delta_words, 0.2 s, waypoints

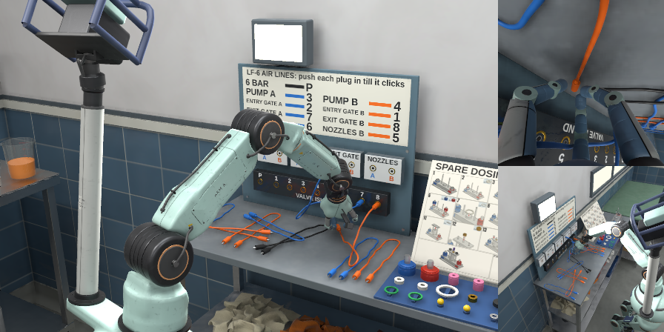R 246 786 1718, 6 84 54, -98 -5 20, 16, tips 0 -32 147, 7 3 146, -8 4 147. Base. Camera 1677, -1 32 95, 100 3 0

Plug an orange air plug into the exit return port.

R left 1 down 3 away 12 ccw 2 close 1t500501500i499500500m500500500 B500500500
